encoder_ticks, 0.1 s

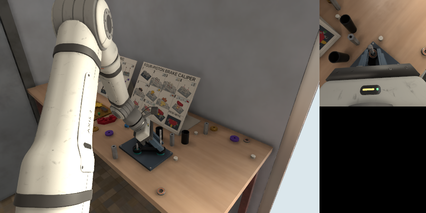R joints -37 39 112 -59 45 -45, 545 193 48, 39 -46 -80, -77 -64 0, 25. Torso joints 519. Base. Camera 46 -217 571, 68 56 -47, 63 -78 -1
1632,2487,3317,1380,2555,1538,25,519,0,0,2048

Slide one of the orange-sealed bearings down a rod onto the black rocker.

1632,2486,3318,1378,2554,1538,35,519,0,0,2048
